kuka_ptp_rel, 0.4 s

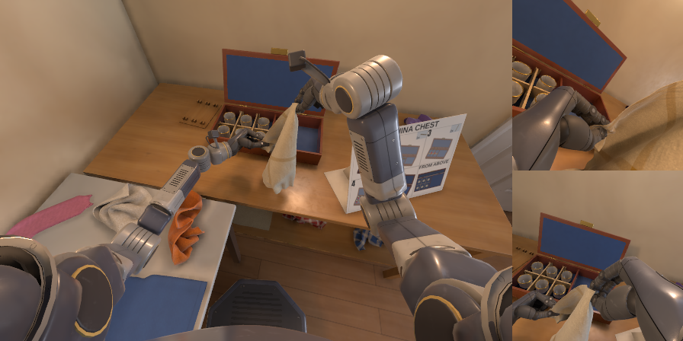R joints 15 54 -34 111 18 -103 56, 540 -84 1151, 25 35 -90, 95 -27 16, 0, tips 16 47 121, 25 53 125, 5 51 123, -10 43 56, -22 41 51. L joints 28 34 -52 60 114 -40 -10, 601 -4 956, -5 -98 -17, -100 6 -3, 0, tips 15 -40 124, 26 -47 125, 6 -47 126, -10 -43 56, -22 -42 51. Torso joints 630. Base. Head 3 55. Camera 107 4 1480, 58 3 -82, 5 -100 0

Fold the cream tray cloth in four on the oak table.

R: PTP_REL {A1 0.98, A2 -0.41, A3 -1.41, A4 1.43, A5 -1.02, A6 0.03, A7 -1.91}
R: GRIP(0.5)
L: PTP_REL {A1 11.47, A2 5.42, A3 -10.81, A4 11.44, A5 -14.94, A6 1.48, A7 15.36}
L: GRIP(0.5)
